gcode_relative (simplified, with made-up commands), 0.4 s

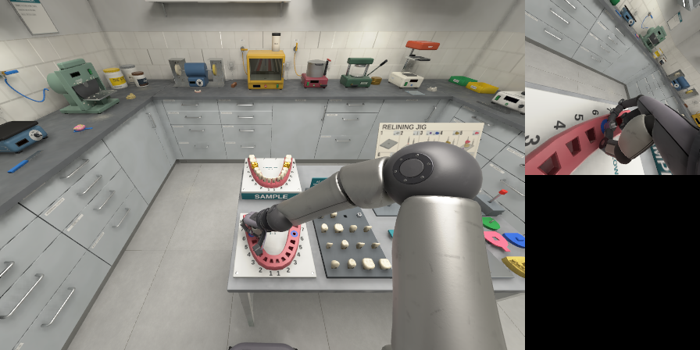R 446 41 13, -1 1 -100, 66 75 0, 2, tips 13 27 90, 19 47 91, 5 37 55, -9 35 49. Base. Camera 134 0 567, 74 1 -67, 2 -100 0

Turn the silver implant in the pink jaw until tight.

G91 G1 X-1.5 Y-2.1 Z0.7 A0.2 B-0.1 C-48.6 S0.0
M100 (middle) 0.0 0.5 -1.5
M100 (ring) 0.0 0.9 -1.4
